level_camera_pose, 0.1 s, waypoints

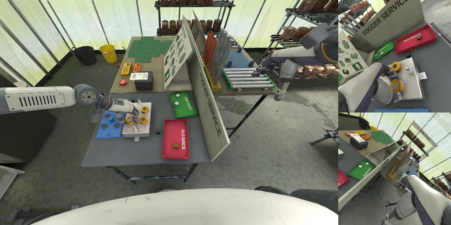R 307 245 307, 0 100 0, -10 0 99, 96, tips 15 -12 123, 21 106 124, 4 106 125, -13 107 122, -28 104 102. L -195 495 339, -1 100 -1, -92 -1 -39, 33, tips 17 -22 125, 25 -69 125, 6 -70 125, -10 -43 56, -22 -42 51. Base. Head -6 52. Camera 557, 0 79 62, 100 0 0
R577561327500600500490500599096t500500500i500500500m500500500r500500500l500500500 L451624335499600499408499461033t500500500i500500500m500500500r500500500l500500500 B500500500 E500500

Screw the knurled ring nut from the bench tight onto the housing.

L451623336500600500400500505018t501463487i497517495m499516494 E502500
